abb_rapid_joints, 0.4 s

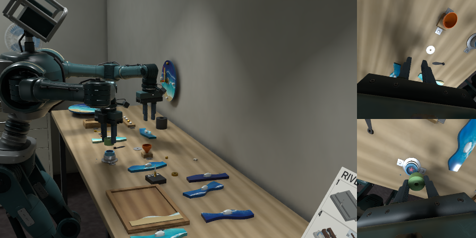R joints 93 33 -99 123 -92 83 40, 340 -84 97, 0 0 -100, 77 -64 1, 38. L joints 81 28 -76 87 82 -99 -6, 507 118 136, 0 -1 -100, -89 -45 0, 27. Torso joints 410. Base. Camera 443 -1934 667, 9 96 -25, 100 -9 2
T_ROB_R: MoveAbsJ [92.7,32.9,-98.8,123.4,-92.4,82.9,40.4], vmax, fine, tool0;
T_ROB_R: g_MoveTo 38.3;
T_ROB_L: MoveAbsJ [81.3,28.1,-75.8,87.0,81.7,-99.3,-5.7], vmax, fine, tool0;
T_ROB_L: g_MoveTo 26.8;
Set_torso [409.7];
Set_base [0.0,0.0,0.0];

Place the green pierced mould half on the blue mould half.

T_ROB_R: MoveAbsJ [90.3,29.0,-100.1,120.8,-95.2,81.6,42.1], vmax, fine, tool0;
T_ROB_R: g_MoveTo 34.4;
T_ROB_L: MoveAbsJ [81.2,28.1,-75.8,87.1,81.7,-99.2,-5.7], vmax, fine, tool0;
Set_base [0.0,0.1,0.0];
